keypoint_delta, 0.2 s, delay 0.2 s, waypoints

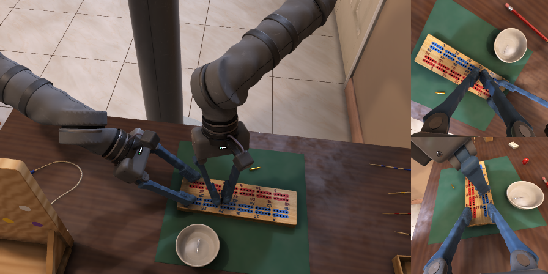R -21 680 403, 77 63 -12, -16 0 -99, 39. L 44 670 378, 5 96 -29, -97 -2 -22, 3. Camera 715, 2 78 62, 100 -2 0

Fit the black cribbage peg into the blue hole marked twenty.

R500509501497504506497503497 L498506499510500501502499499
